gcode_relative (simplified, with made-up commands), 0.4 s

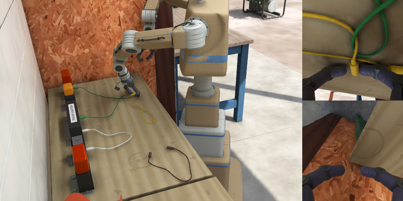R 387 -239 919, 23 -20 -95, 64 77 0, 24, tips 0 -20 130, 0 20 130. L 395 15 800, -20 -30 -93, 83 -56 0, 19, tips 0 18 129, 0 -17 130. Base. Camera -98 1552 1631, 22 -85 -48, -97 -22 -6

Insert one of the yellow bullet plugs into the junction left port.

T2 G91 G1 X1.0 Y1.1 Z-0.1 A0.0 B0.0 C0.0 S20.5
T2 M100 (index) 0.0 -0.4 -0.9
